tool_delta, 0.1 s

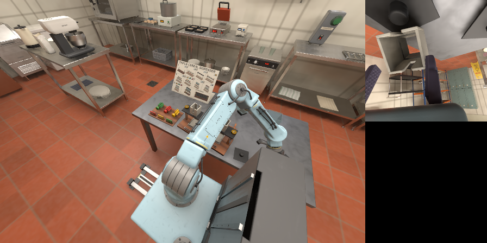R 525 685 284, 26 87 -41, 83 2 56, 72. Base. Camera 778, 0 76 65, 100 0 0

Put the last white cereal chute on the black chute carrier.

R500499516500500500500 B500500500
